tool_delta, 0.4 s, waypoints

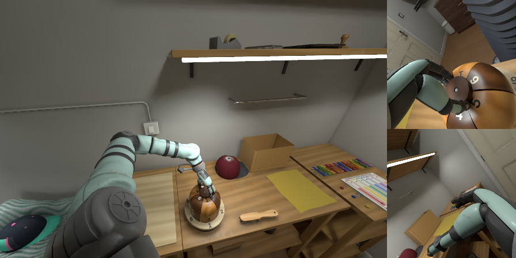R 419 464 -70, -25 2 97, 97 -6 25, 81, tips 13 -10 103, 18 89 104, 3 90 105. L 48 569 404, 0 100 -1, -73 1 68, 46, tips 15 -10 104, 16 -69 105, 1 -67 105. Base. Head 46 28. Camera 1539, -1 48 88, 100 1 0

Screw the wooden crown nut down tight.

R500499499500500500500t500500500i500500500 L503500500500500502513t499509500i500491500m501491500 B500500500 E500500
